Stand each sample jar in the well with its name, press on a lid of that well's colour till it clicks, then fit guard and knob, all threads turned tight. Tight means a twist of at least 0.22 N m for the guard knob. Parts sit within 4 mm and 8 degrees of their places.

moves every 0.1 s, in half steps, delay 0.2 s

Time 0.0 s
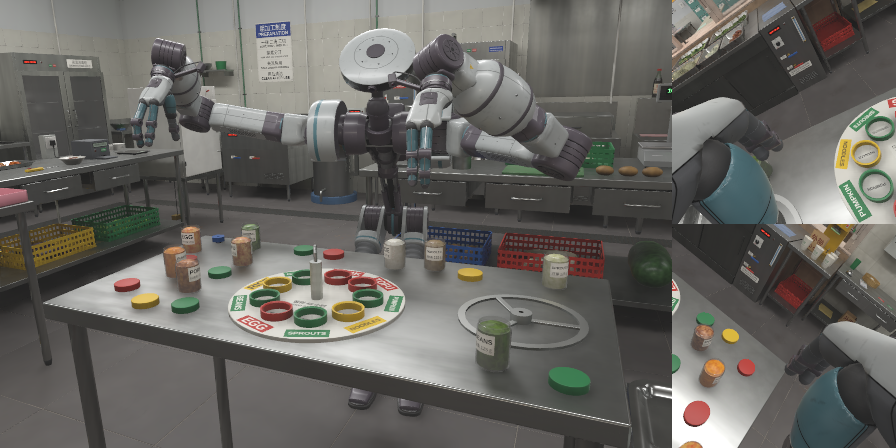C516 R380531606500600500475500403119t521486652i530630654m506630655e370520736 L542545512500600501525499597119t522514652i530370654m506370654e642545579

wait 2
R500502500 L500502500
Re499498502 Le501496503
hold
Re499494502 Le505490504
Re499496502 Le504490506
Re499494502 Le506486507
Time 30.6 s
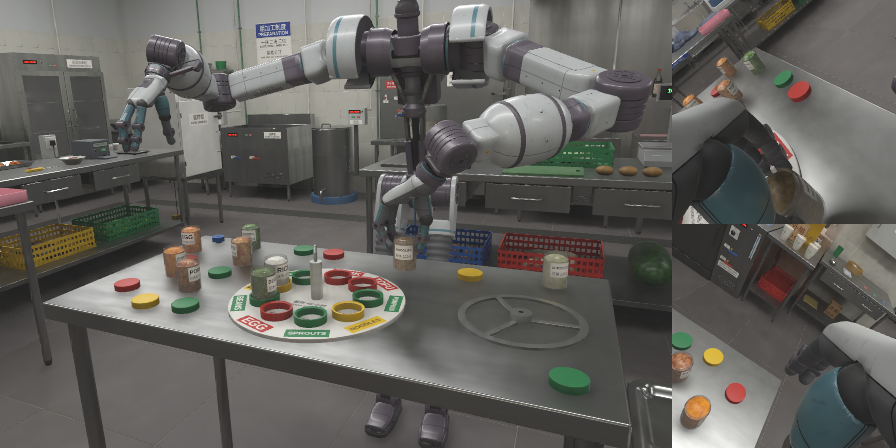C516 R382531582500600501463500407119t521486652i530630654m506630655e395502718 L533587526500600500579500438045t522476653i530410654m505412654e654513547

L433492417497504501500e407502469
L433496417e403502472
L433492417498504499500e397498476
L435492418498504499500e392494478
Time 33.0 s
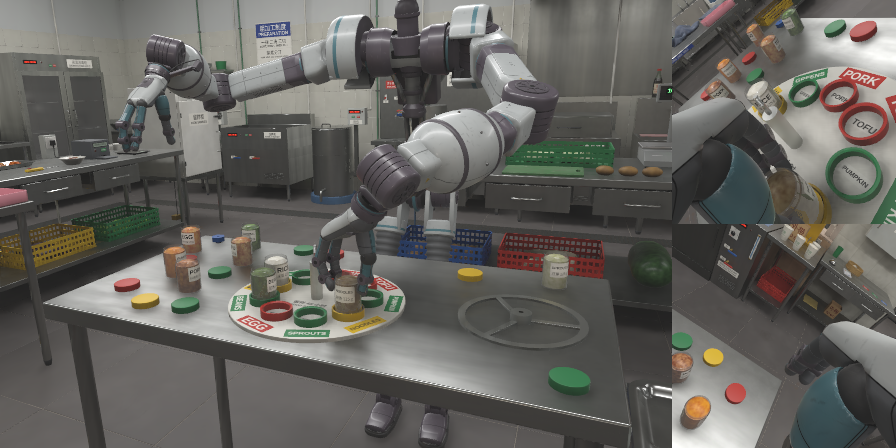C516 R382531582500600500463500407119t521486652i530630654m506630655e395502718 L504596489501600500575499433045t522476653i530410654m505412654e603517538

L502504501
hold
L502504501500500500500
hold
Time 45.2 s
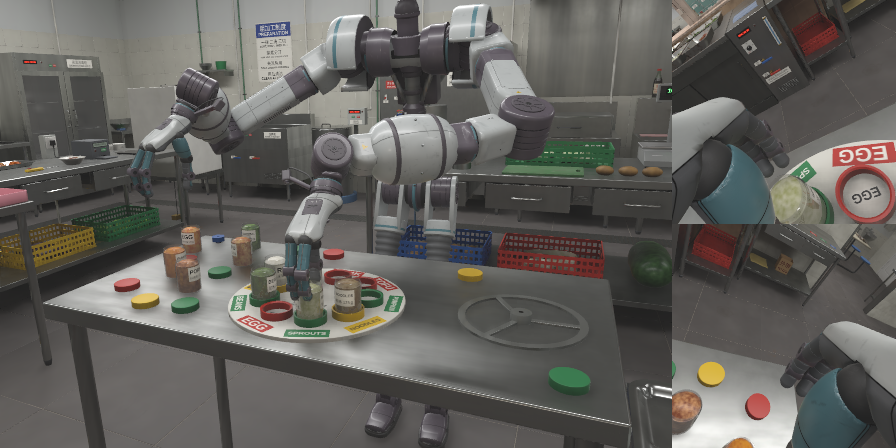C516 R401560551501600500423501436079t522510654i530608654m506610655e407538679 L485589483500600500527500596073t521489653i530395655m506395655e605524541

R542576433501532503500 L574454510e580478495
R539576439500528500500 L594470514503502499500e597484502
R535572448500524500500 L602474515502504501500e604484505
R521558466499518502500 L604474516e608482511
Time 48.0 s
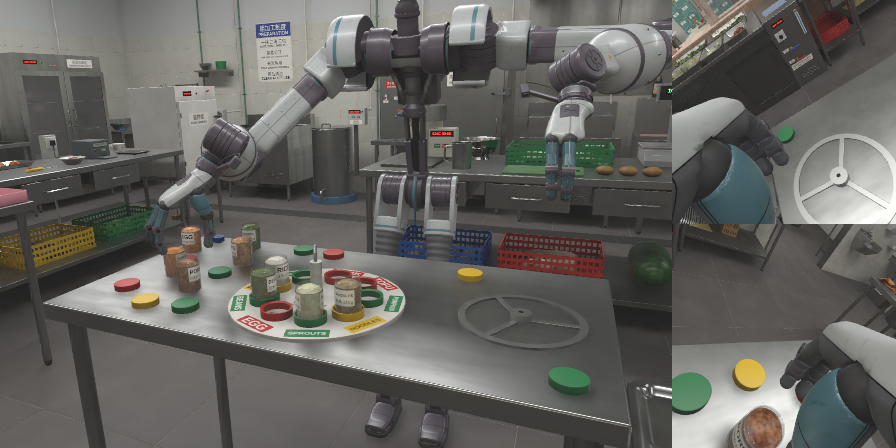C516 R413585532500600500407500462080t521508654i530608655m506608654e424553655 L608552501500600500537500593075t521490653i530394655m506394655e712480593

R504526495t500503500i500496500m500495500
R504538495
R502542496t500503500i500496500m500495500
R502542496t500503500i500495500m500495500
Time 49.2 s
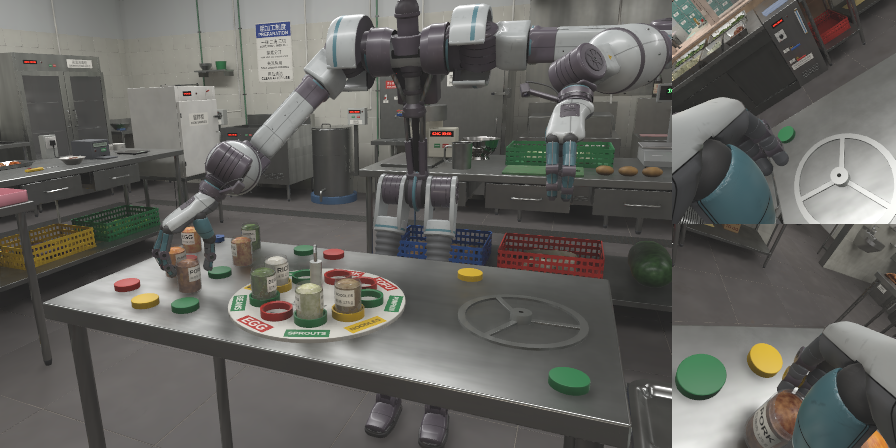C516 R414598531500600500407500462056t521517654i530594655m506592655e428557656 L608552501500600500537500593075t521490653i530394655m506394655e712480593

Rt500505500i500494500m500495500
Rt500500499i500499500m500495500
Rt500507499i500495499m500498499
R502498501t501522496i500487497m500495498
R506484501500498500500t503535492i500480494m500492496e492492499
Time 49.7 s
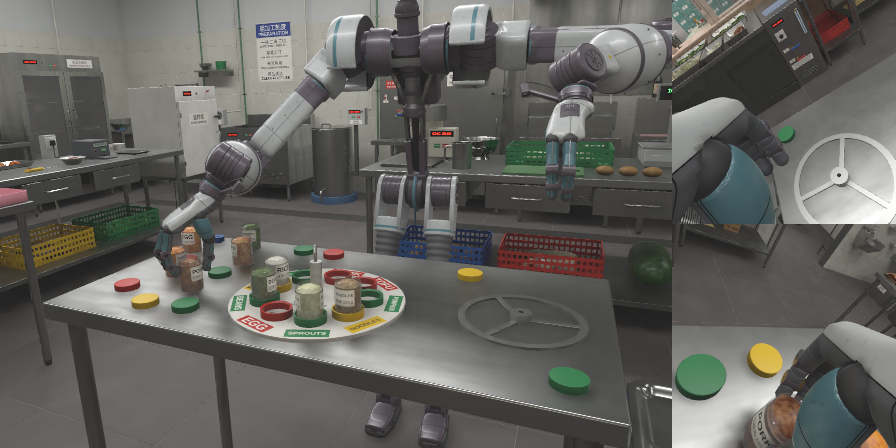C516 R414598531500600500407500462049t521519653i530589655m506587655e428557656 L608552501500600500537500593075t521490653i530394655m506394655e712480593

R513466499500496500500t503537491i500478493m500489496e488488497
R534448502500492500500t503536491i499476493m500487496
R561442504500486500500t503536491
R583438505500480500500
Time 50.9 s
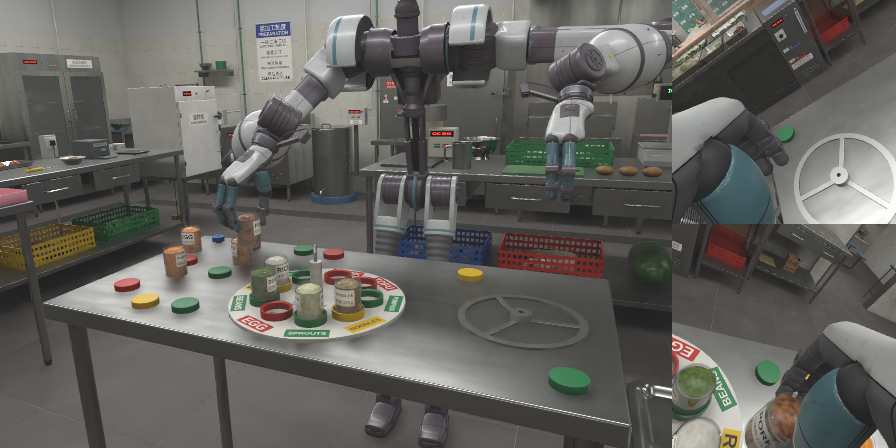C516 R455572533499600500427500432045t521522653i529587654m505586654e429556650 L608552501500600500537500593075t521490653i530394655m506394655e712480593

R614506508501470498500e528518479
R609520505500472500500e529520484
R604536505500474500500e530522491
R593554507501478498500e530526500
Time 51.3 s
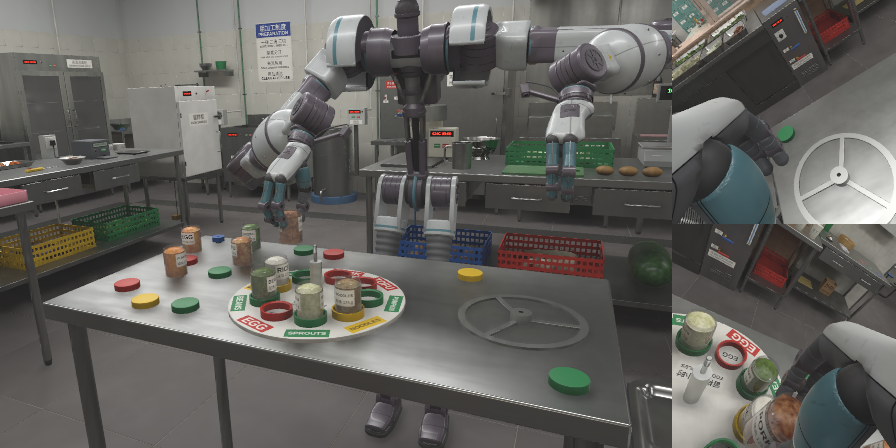C516 R479572535500600500443500418045t521522653i529587654m505586654e435559646 L608552501500600500537500593075t521490653i530394655m506394655e712480593

R578558505501480498500e528524505
R551554502501486498500e519520510
R530542502499492497500e511514511
R511524500
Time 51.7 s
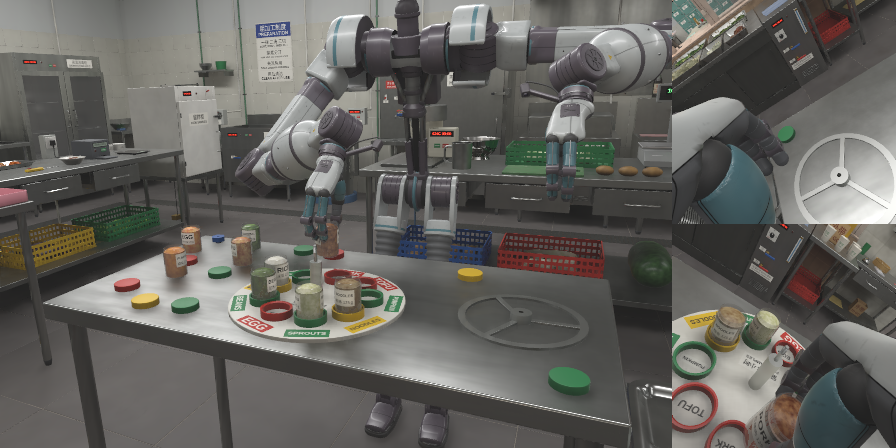C516 R497583536499600501457500410045t521522653i529587654m505586654e440564646 L608552501500600500537500593075t521490653i530394655m506394655e712480593

R502508501
hold
R499500502500500500500
hold
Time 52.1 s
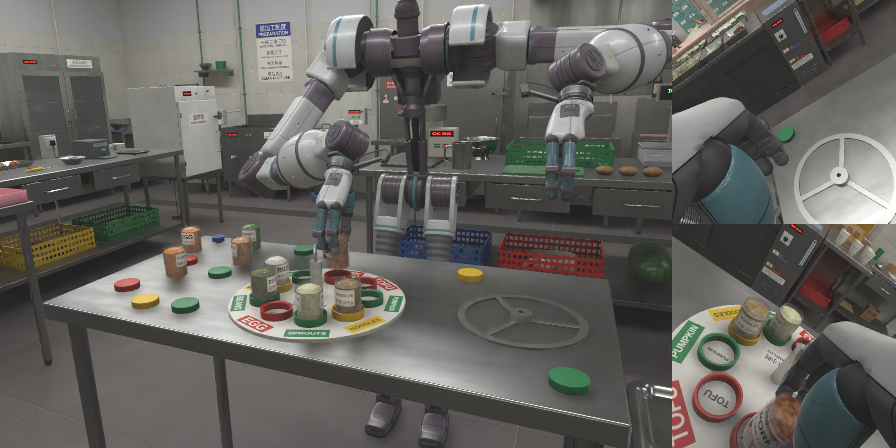C516 R500587536500600500459500409045t521522653i529587654m505586654e441565647 L608552501500600500537500593075t521490653i530394655m506394655e712480593

hold
R501504498
R501510498
R501518498
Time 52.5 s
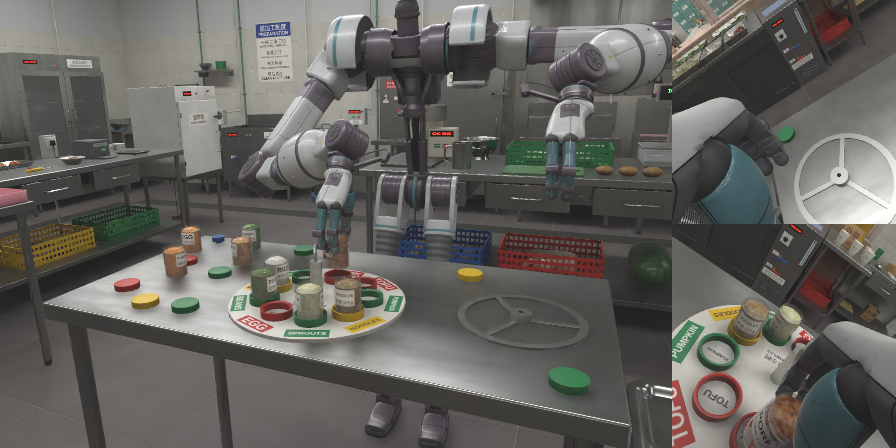C516 R500588536500600500459500409045t521522653i529587654m505586654e441565648 L608552501500600500537500593075t521490653i530394655m506394655e712480593

R501522498
R503526499
R500526500
R499522502
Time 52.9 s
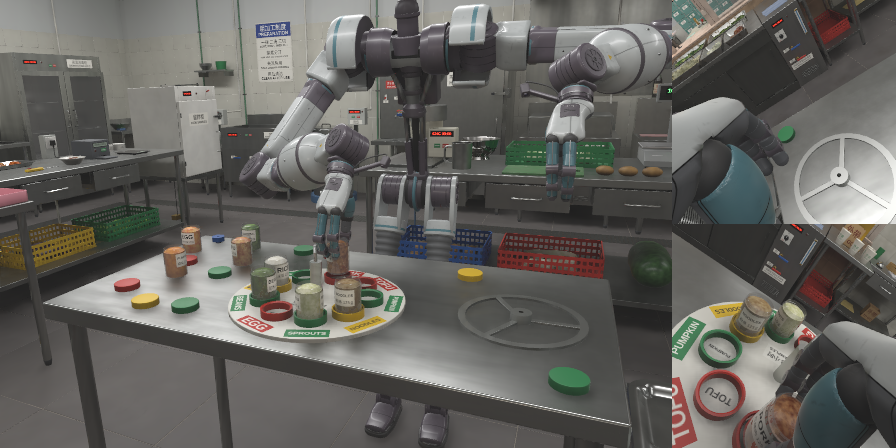C516 R500592536500600500459500409045t521522653i529587654m505586654e442566649 L608552501500600500537500593075t521490653i530394655m506394655e712480593

R501520503
R502510501
R502506501
hold
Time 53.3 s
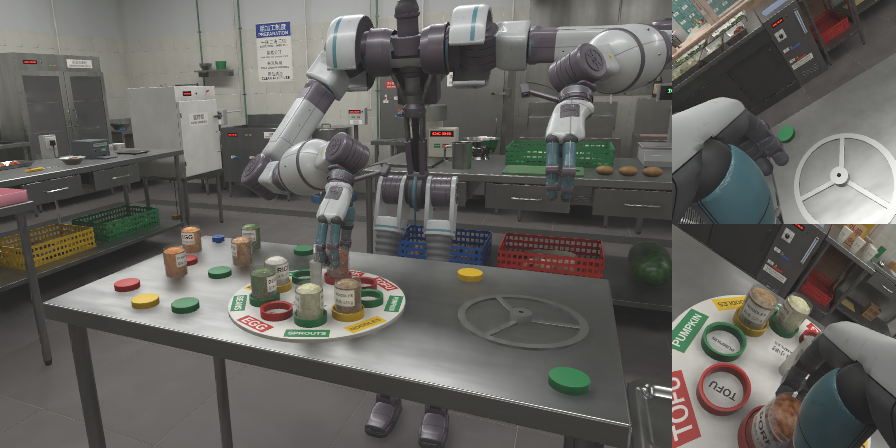C516 R500596535500600500459500409045t521522653i529587654m505587654e442567650 L608552501500600500537500593075t521490653i530394655m506394655e712480593

hold
hold
R501504503
Rt502528494i500482495m501491497
Rt501510499i500494499m500497499
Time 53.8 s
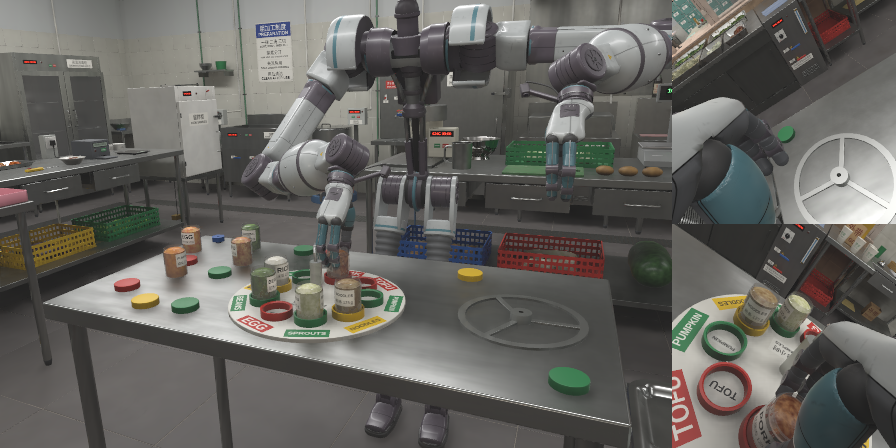C516 R500596536500600500459500409045t521522653i530588654m505587654e442567650 L608552501500600500537500593075t521490653i530394655m506394655e712480593

R501502503t500499500i500501500m500501500
hold
Rt500499500
Rt500499500i499500500m500500499
R500500500t500497500i500502500m500502500
R500496500t500494500i500507500m500509500
R500490500t500493500i500512500m501514500
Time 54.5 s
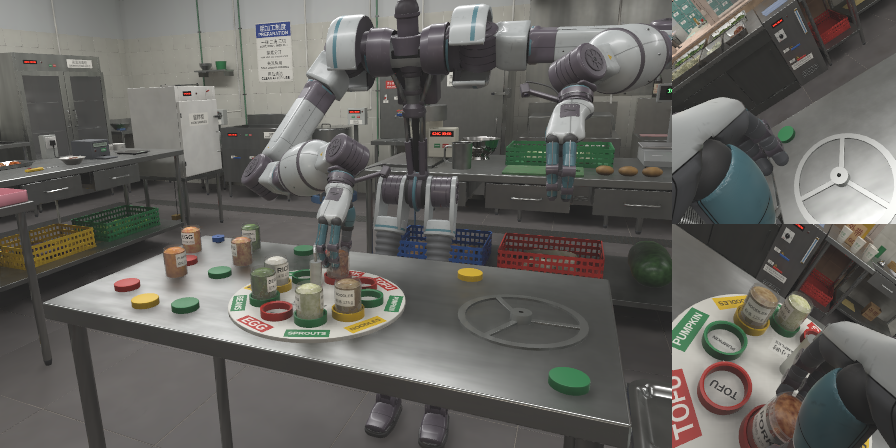C516 R500596536500600500459500409051t521519653i529591655m505590654e442567650 L608552501500600500537500593075t521490653i530394655m506394655e712480593

R497476501500498500500t501492500i500512500m501514500
R494462504500496500500t501492500i500511500m501511500
R483446510500490500500e468474497
R472440519500482500500t500497500e451464507
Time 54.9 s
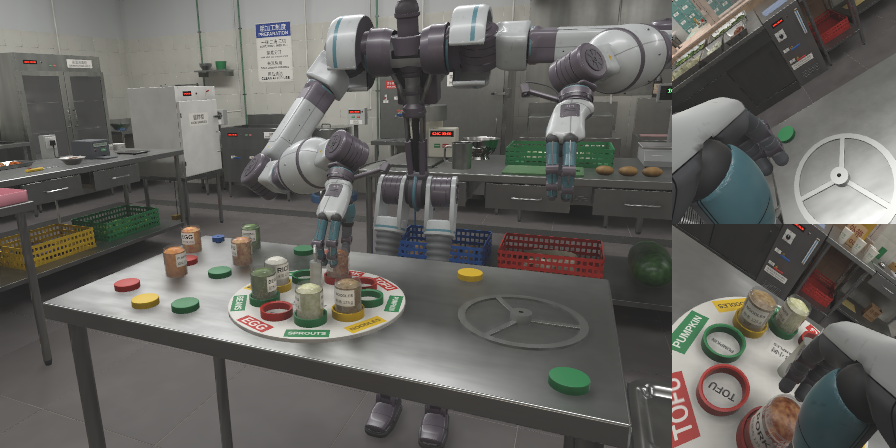C516 R499592536500600500460500408074t521511653i529604655m506605654e441566650 L608552501500600500537500593075t521490653i530394655m506394655e712480593

R459450526500472500500
R446472534500466500500
R439488537501462498500
R438496539501460498500
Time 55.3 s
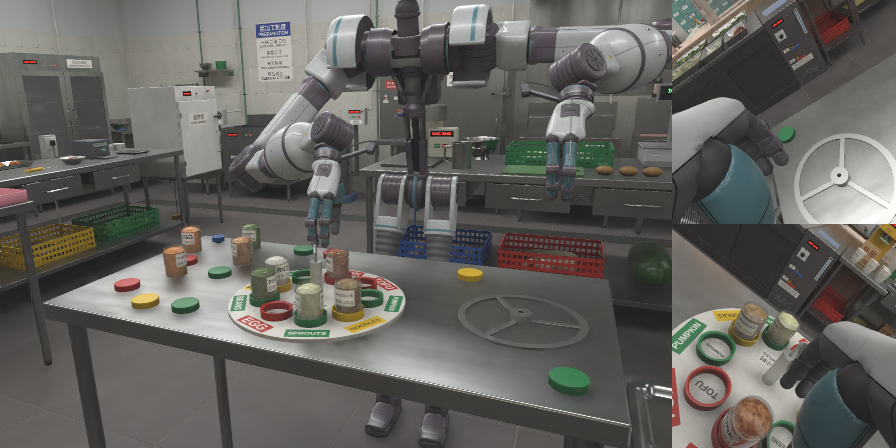C516 R491582541499600499478499403080t521507653i529607655m506608654e429558655 L608552501500600500537500593075t521490653i530394655m506394655e712480593

R438500539501460498500
R437500540501460498500
R435500540501460498500
R434500537501460498500
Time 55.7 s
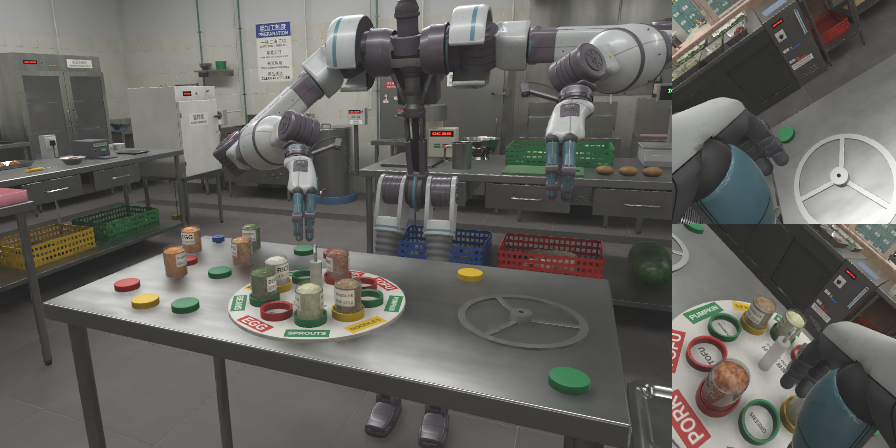C516 R479581549500600500507500400080t521507653i529608655m506608654e414547670 L608552501500600500537500593075t521490653i530394655m506394655e712480593

R436502538501460498500e449430559
R436500538500460500500
R435500540500460500500
R435502540501460498500
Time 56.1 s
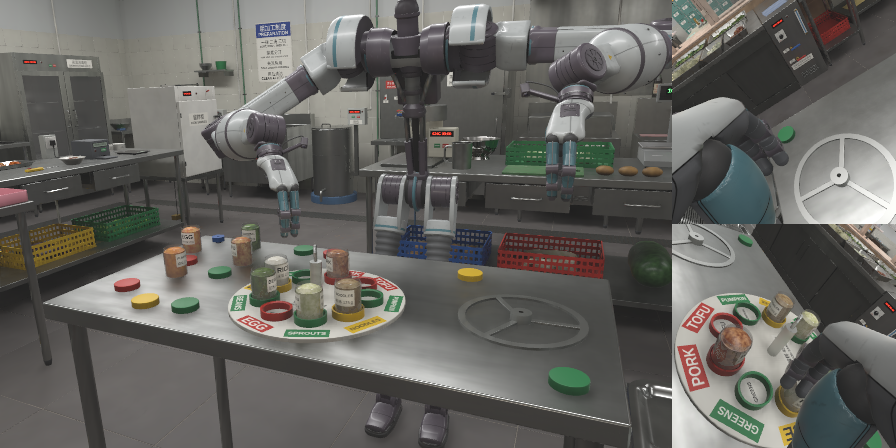C516 R465581557499600499535500406080t521507653i529608655m506608654e404533683 L608552501500600500537500593075t521490653i530394655m506394655e712480593

R436500538501462498500
R436500538503462499500
R436502538503460499500
R436502538503460499500
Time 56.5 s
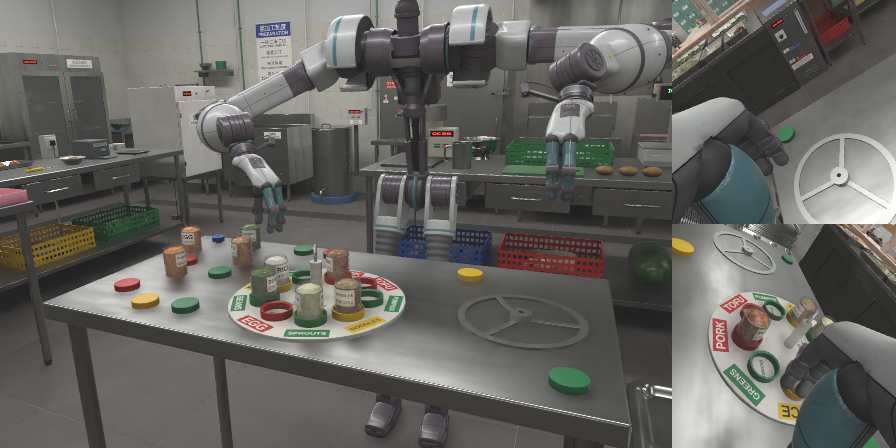C516 R452581565499600499560500420080t521507653i529608655m506608654e398523691 L608552501500600500537500593075t521490653i530394655m506394655e712480593

R439504537501462498500
R444508535502464501500
R456518527502472501500
R471522518502482501500
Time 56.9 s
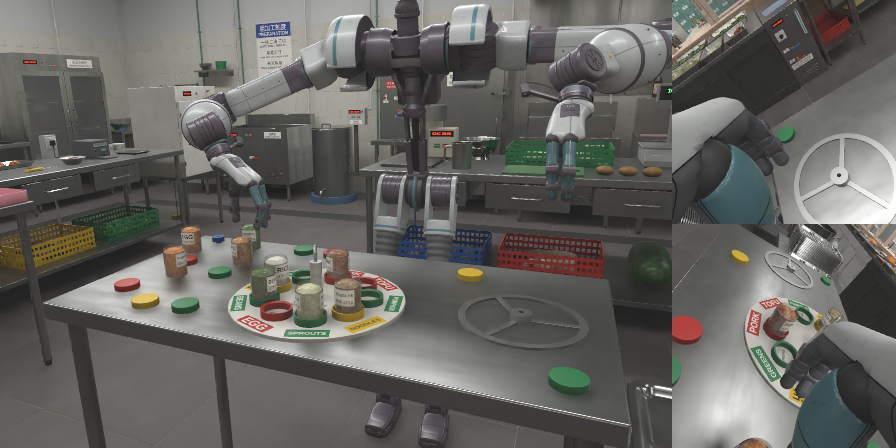C516 R440581573500600499580500440080t521507653i529608655m506608654e396518696 L608552501500600500537500593075t521490653i530394655m506394655e712480593

R485518509502490501500
hold
hold
hold
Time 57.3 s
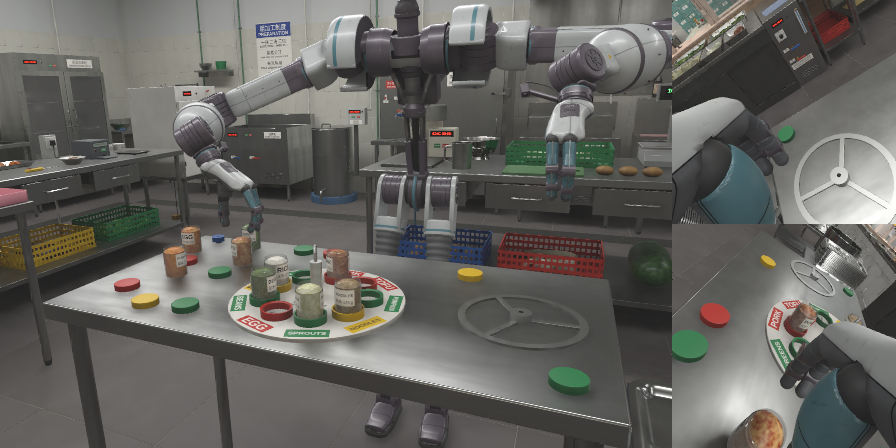C516 R436585575500600500585500448080t521507653i529608655m506608654e397518696 L608552501500600500537500593075t521490653i530394655m506394655e712480593

R499514502t500504500i500497500m500497500
R498528504t500506500i500495500m500495500
R500540504
R501540503t500505500i500495500m500495500
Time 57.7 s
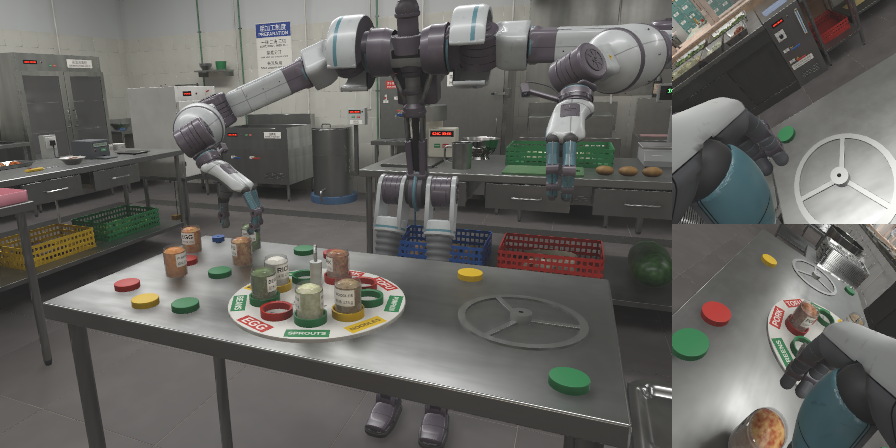C516 R436587576500600500585500448075t521510653i529605655m506605654e397519696 L608552501500600500537500593075t521490653i530394655m506394655e712480593

R502540501t500504500i500495500m500495500
R500538500t500504500i500495500m500495500
R500528500t500504500i500495500m500495500
R500518500t500504500i500495500m500495500
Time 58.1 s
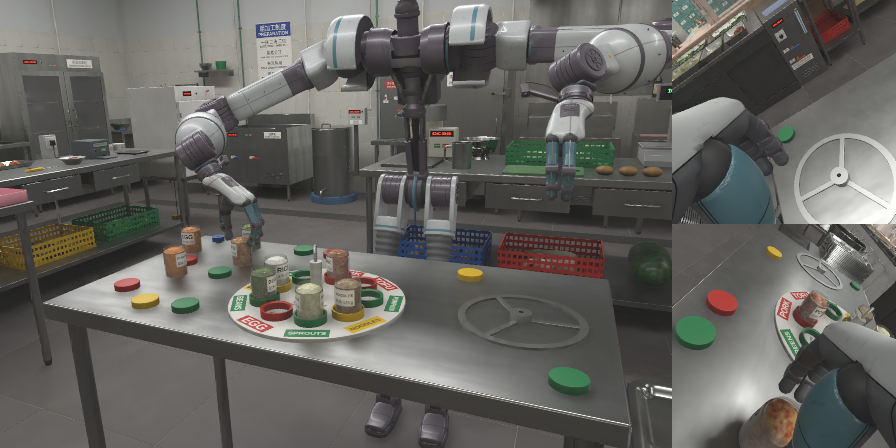C516 R436596576500600500585500448063t521516653i529599655m506599654e398523695 L608552501500600500537500593075t521490653i530394655m506394655e712480593

R500508500t500504500i500495500m500495500
Rt500504500i501495500m500495500
Rt500504500i501495500m500495500
Rt500504500i500495500m500495500
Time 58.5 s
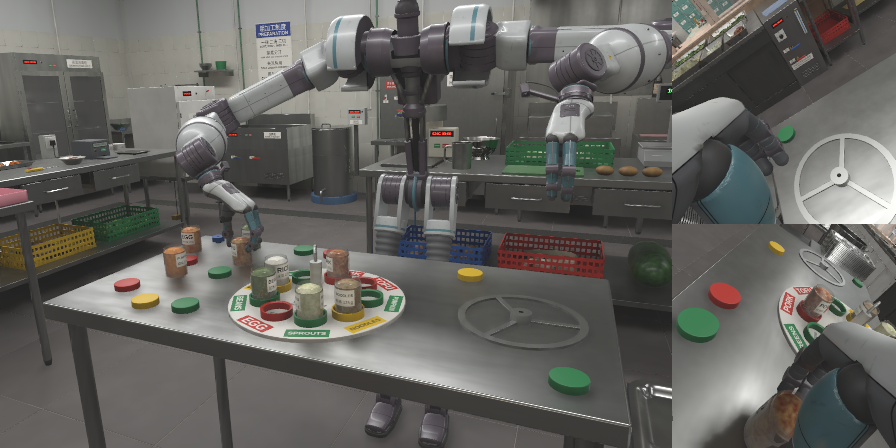C516 R436598576500600500585500448053t522520653i530593655m506593654e399524695 L608552501500600500537500593075t521490653i530394655m506394655e712480593

Rt500499500i500499500m500495500
Rt500501500i500499500m499500500
Rt501514498i500491498m500497499
Rt502528494i499483496m500494498
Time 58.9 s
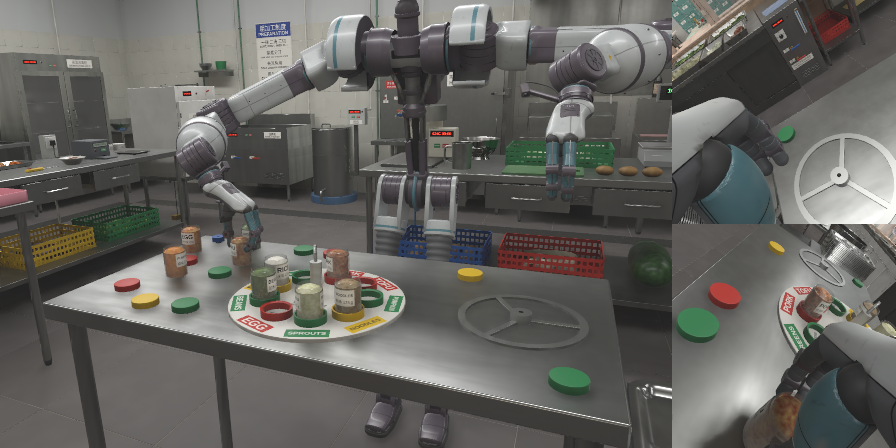C516 R436598576499600500585500448050t521520653i530591655m506589655e399524695 L608552501500600500537500593075t521490653i530394655m506394655e712480593

R500498500t503536491i499477494m501489497
R506486496
R513470490500498500500t503535491i500475494m501487497
R533458479500492500500m500488496e498496473
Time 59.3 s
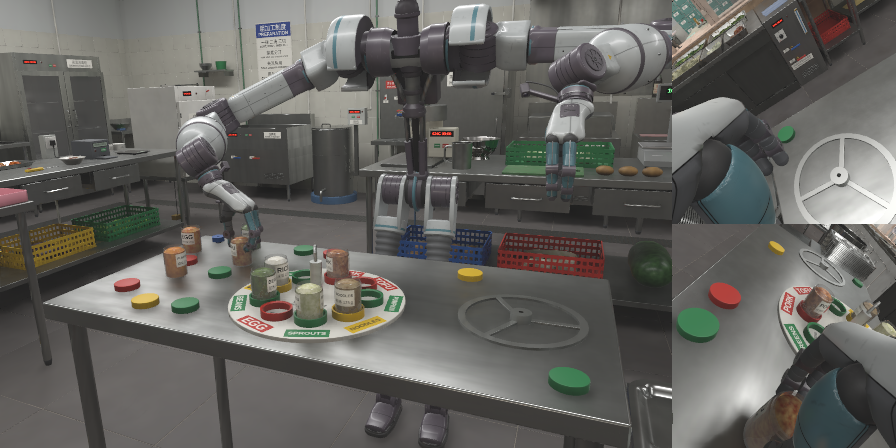C516 R436597576500600500585500448045t521524653i530590654m506589654e399524695 L608552501500600500537500593075t521490653i530394655m506394655e712480593

R552454466501488498500e502506455
R571456452501484498500e508520436
R579460447500482500500e515528424
R583460444500482500500e518526416
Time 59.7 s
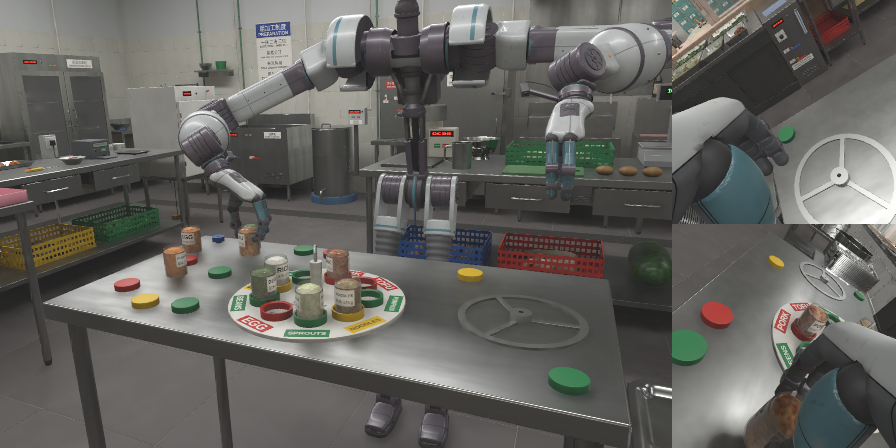C516 R446588569500600500589500455045t521523653i531589655m505588654e399525687 L608552501500600500537500593075t521490653i530394655m506394655e712480593

R583460444500482500500
R585462445500482500500
R583460444500482500500
R583460444500482500500
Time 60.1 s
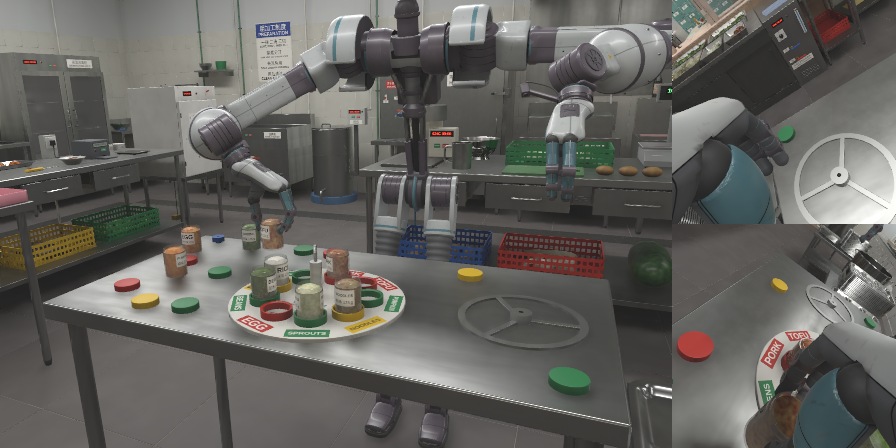C516 R464580558500600500594500467045t521523653i531588655m505588654e404530668 L608552501500600500537500593075t521490653i530394655m506394655e712480593

R583464444500480500500
R585470443500480500500
R587478444500480500500e545504404
R588488442498482499500e551502406
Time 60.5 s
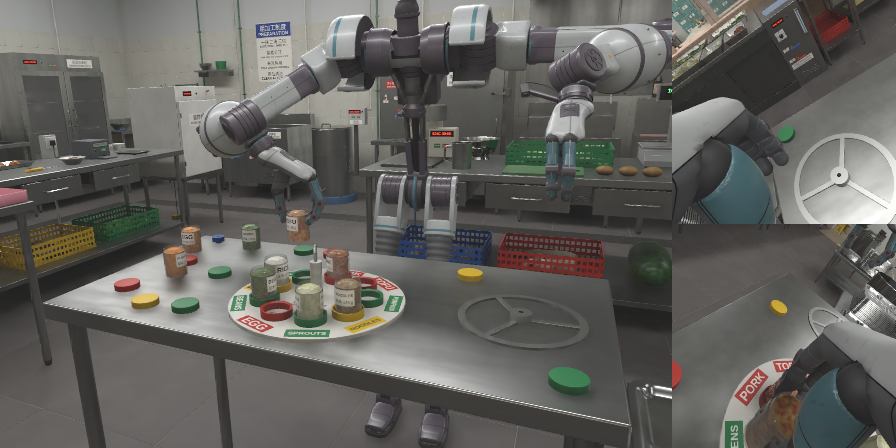C516 R481573546500600500598500481045t521523653i531588655m505588654e412533648 L608552501500600500537500593075t521490653i530394655m506394655e712480593

R588496442498482499500e557504407
R588500442500480500500
R585504445500480500500
R571512452498484499500
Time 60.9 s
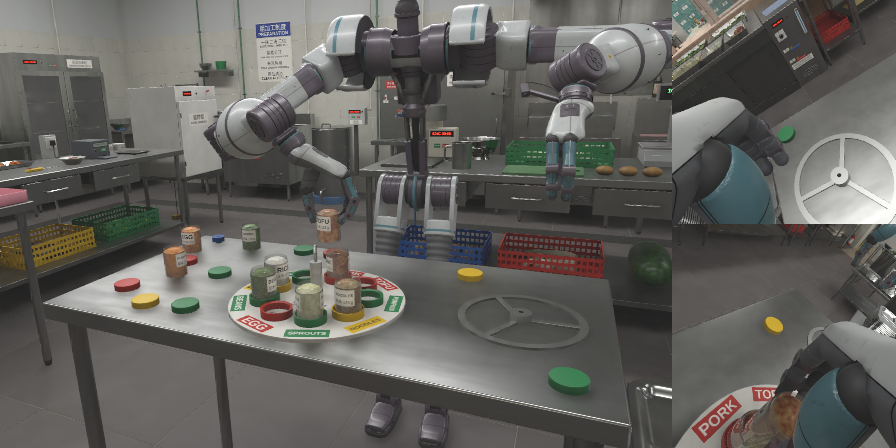C516 R500572534500600500600500495045t521523653i531588655m505588654e424534628 L608552501500600500537500593075t521490653i530394655m506394655e712480593

R554528465498488499500
R536550476498492499500
R523566486500496500500
R511562494500498500500t504536490i498477493m501489497
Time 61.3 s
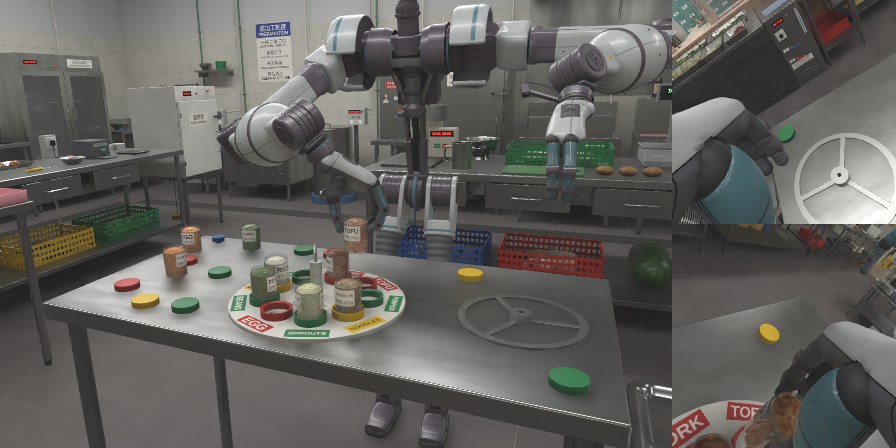C516 R512578525500600500600500505045t521523653i531588655m505588654e435536617 L608552501500600500537500593075t521490653i530394655m506394655e712480593

R506542496
R501522498
hold
L499500502
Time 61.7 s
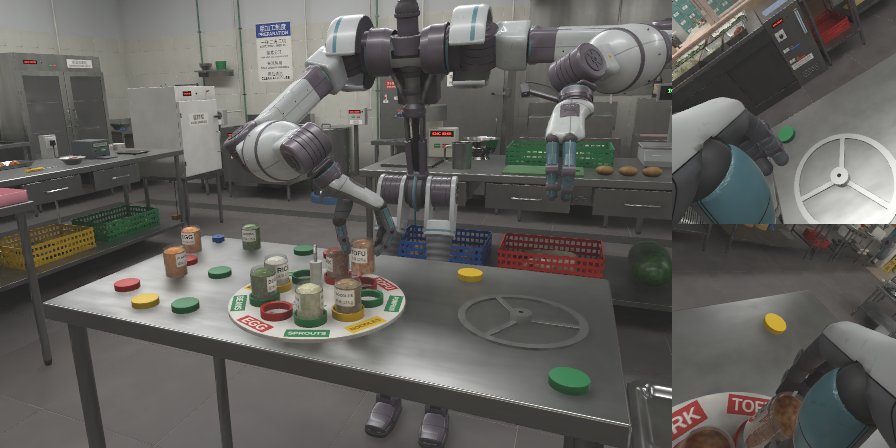C516 R514588524500600500600500506045t521524653i529589655m506588654e439540617 L608552501500600500537500593075t521490653i530394655m506394655e712480593

hold
hold
R498504499
R497510497
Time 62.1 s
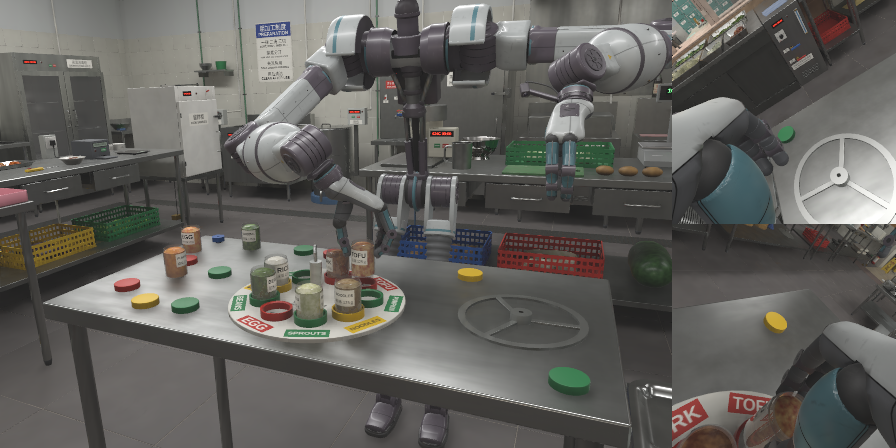C516 R514588524500600500600500506045t521524653i529589655m506588654e438540617 L608552501500600500537500593075t521490653i530394655m506394655e712480593

R497516497
R496522498e500500500
R498526499
R498526499
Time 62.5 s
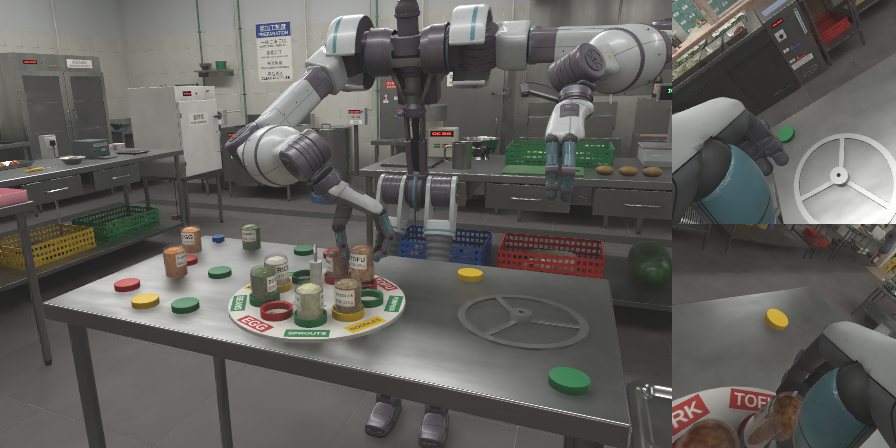C516 R513591524500600500600500506045t521524653i529589655m506588654e439541617 L608552501500600500537500593075t521490653i530394655m506394655e712480593

R500522500
R500516500
R500508500
R500504500
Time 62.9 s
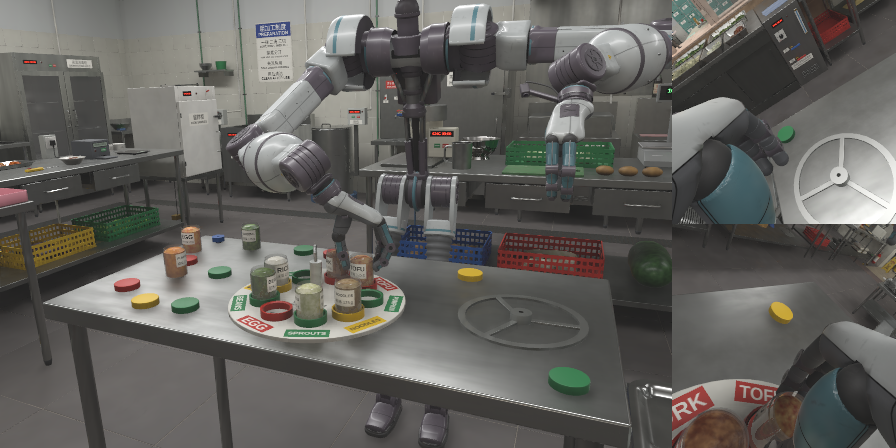C516 R513596524500600500600500506045t521524653i529589655m506589654e440542618 L608552501500600500537500593075t521490653i530394655m506394655e712480593

hold
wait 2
Rt502518496i500488497m500494498
Rt499500500i500499500m500499500
Rt500499500i500501500m500501500
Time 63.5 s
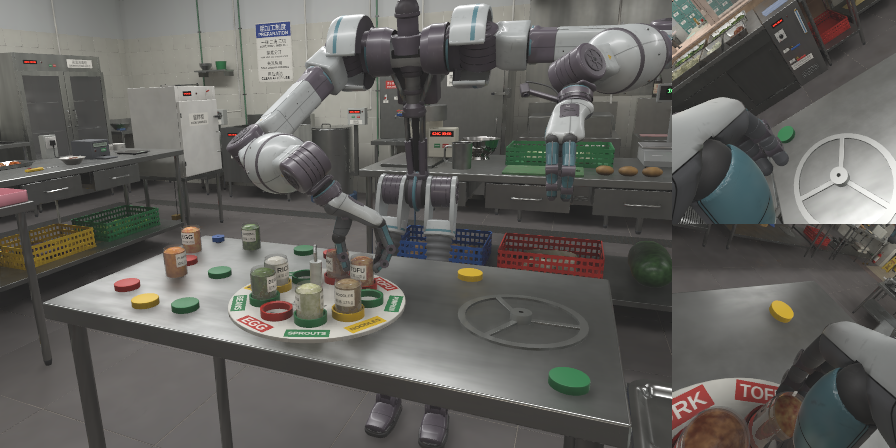C516 R513596524500600500600500506048t521522653i529590655m505589655e440542618 L608552501500600500537500593075t521490653i530394655m506394655e712480593

hold
Rt501500500i500501500m500501500
R499500502i500501500m500501500
R500496500t500496500i500505500m500505500
R500490500t500493500i500509500m501510500
R498476499t500491500i500510500m501512500
R495464502t500491500i500510500m500511500
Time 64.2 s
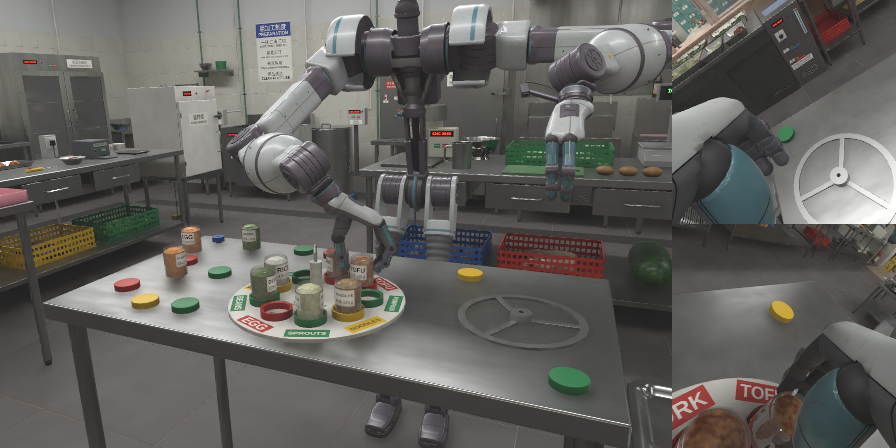C516 R513595524500600500600500506057t521518653i529596655m505595655e440542618 L608552501500600500537500593075t521490653i530394655m506394655e712480593

R488448503500502500500t500492500i500509500m500509500
R477440508500504500500
R455450513500510500500
R432470521500514500500
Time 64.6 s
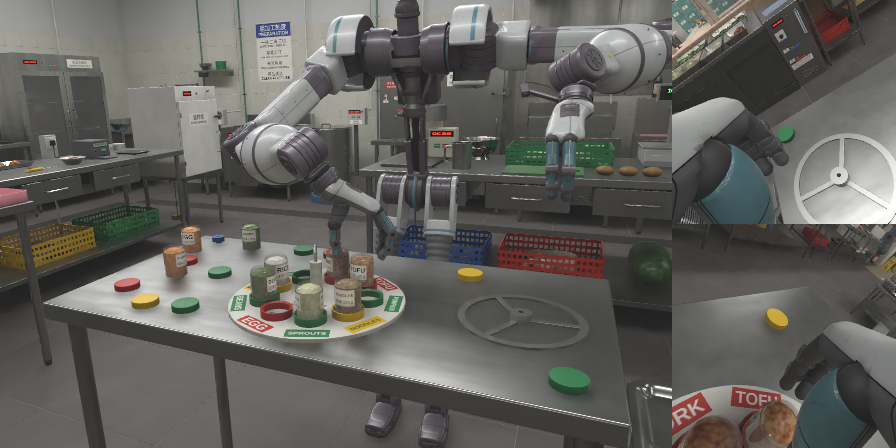C516 R510585524500600500600500504079t521508653i530608655m506608655e436539618 L608552501500600500537500593075t521490653i530394655m506394655e712480593

R408488526502518501500e441488555
R396496529500520500500e438486565
R391500532500522500500
R393500532501522498500
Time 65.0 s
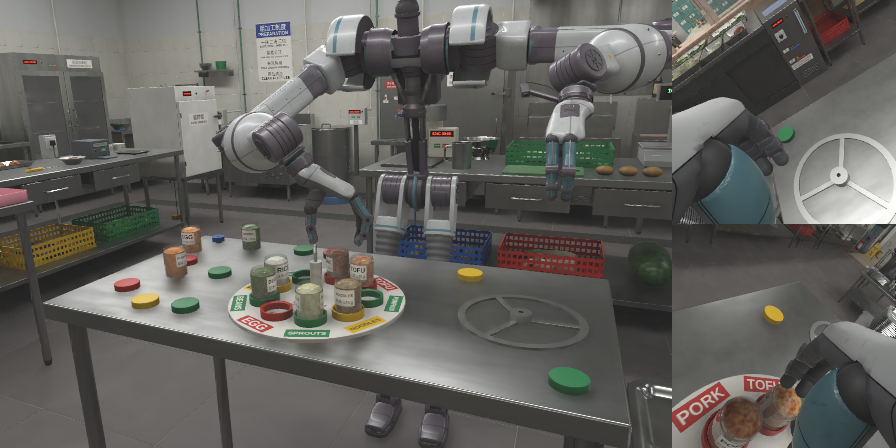C516 R493581529499600500600500492081t521508653i530608655m506608655e424536629 L608552501500600500537500593075t521490653i530394655m506394655e712480593

R393500532501522498500
R391500532500522500500
R391498532501522503500
R391500532502522501500e459476565
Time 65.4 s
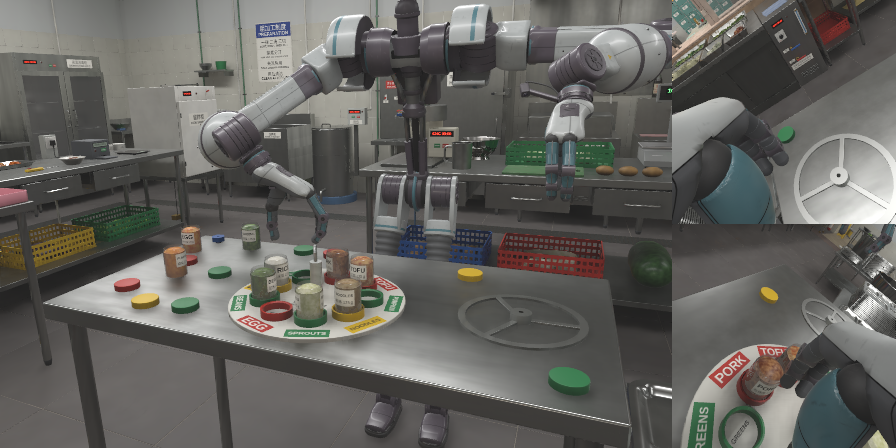C516 R470581536500600500597499476081t521508653i530608655m506608655e414534645 L608552501500600500537500593075t521490653i530394655m506394655e712480593

R393500532500522500500
R391500532500522500500
R393500532500520500500
R393498531500520500500
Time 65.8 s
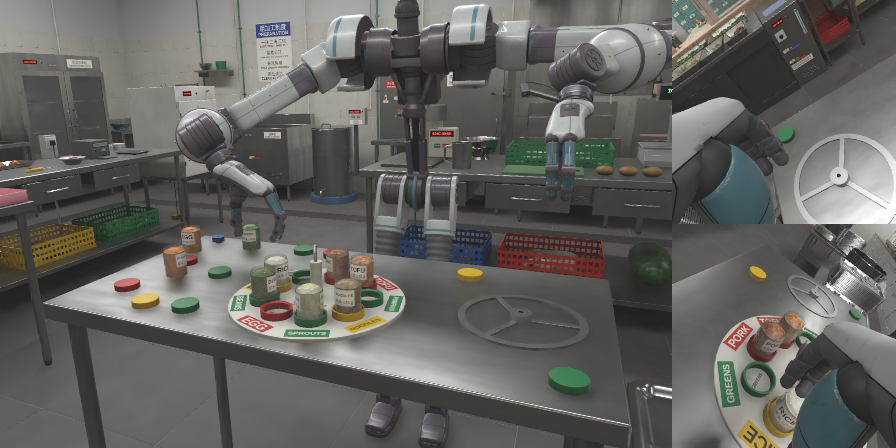C516 R447581543500600500592500460081t521508653i530608655m506608655e406530659 L608552501500600500537500593075t521490653i530394655m506394655e712480593

R393500531500522500500
R391500532499522502500e475472553
R391500532501522503500
R393500532502522501500
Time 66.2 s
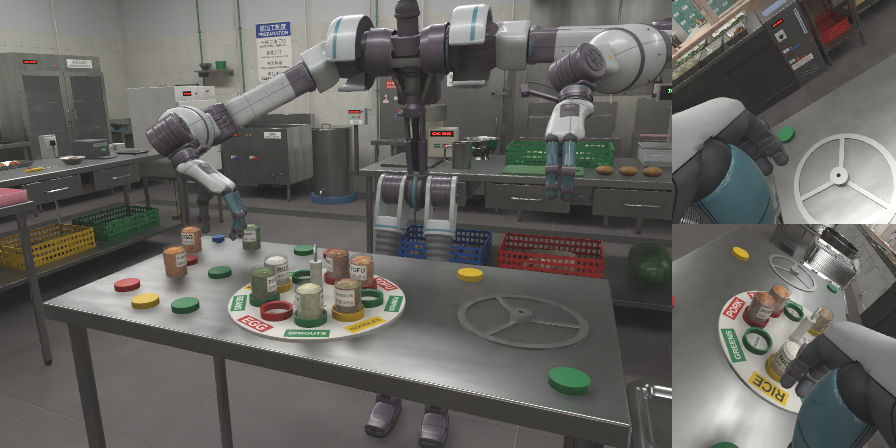C516 R424581549500600500585499447081t521508653i530608655m506608655e401525671 L608552501500600500537500593075t521490653i530394655m506394655e712480593

R400502531500520500500
R408506528499518502500
R433516519499514502500
R459522511500510500500
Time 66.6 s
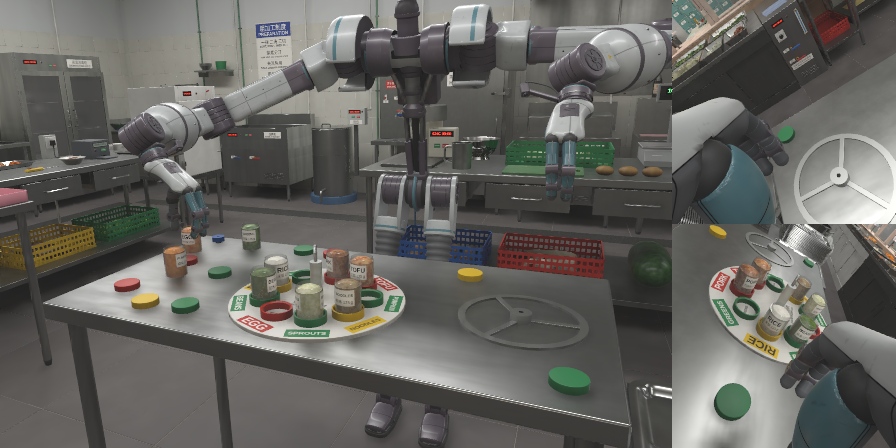C516 R403581556500600500576500435081t521508653i530608655m506608655e398522679 L608552501500600500537500593075t521490653i530394655m506394655e712480593

R482518506
hold
R500500500
hold
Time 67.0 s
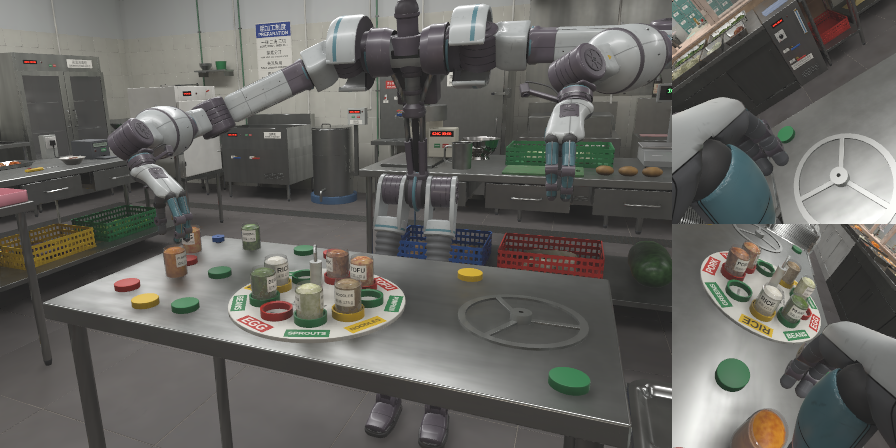C516 R397584557501600500573500431081t521508653i530608655m506608655e398522681 L608552501500600500537500593075t521490653i530394655m506394655e712480593

R500502500t500503500i500499500m500498500
R501514498t500507500i500496500m500495500
R501526498
R501538498t500505500i500496500m500495500e504508495
